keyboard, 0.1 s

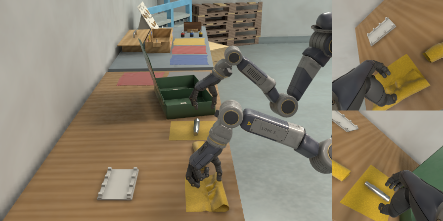R 137 590 1460, 1 100 0, -100 1 6, 50, tips 15 14 124, 21 79 126, 4 79 125, -12 80 122, -28 81 109. L 104 653 1004, 23 97 0, 97 -23 0, 52, tips 15 -12 125, 24 -80 126, 7 -80 126, -10 -40 66, -22 -39 60. Base. Camera 1542, -1 38 92, 100 4 0

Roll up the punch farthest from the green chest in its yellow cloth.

L> d3 s1 j1 x15 thumb 0 -2 0 index 0 -3 0 middle 0 -2 0
